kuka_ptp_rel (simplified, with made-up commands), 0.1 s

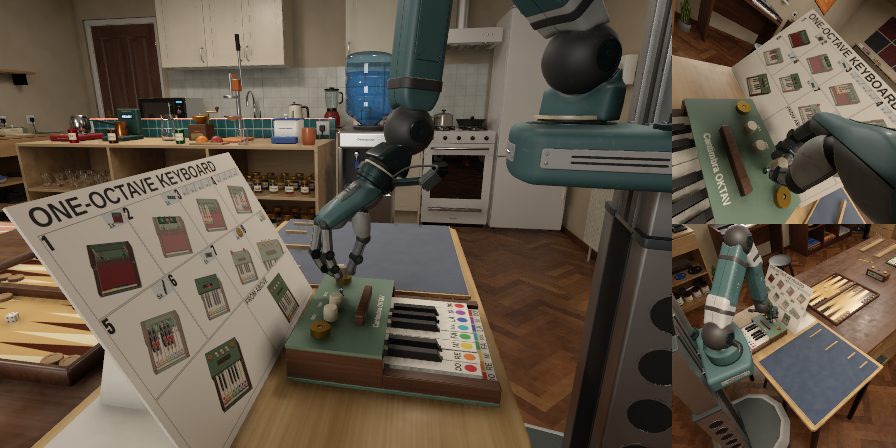R joints -40 39 136 -32 0, 377 284 100, 0 0 -100, 77 64 0, 10, tips 14 33 124, 24 56 125, 6 60 125. Torso joints 695. Base. Camera 163 828 341, 37 -89 -28, -93 -38 -1

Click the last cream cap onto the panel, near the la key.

PTP_REL {A1 0.00, A2 0.58, A3 -0.32, A4 -0.25, A5 0.00}
GRIP(0.0)
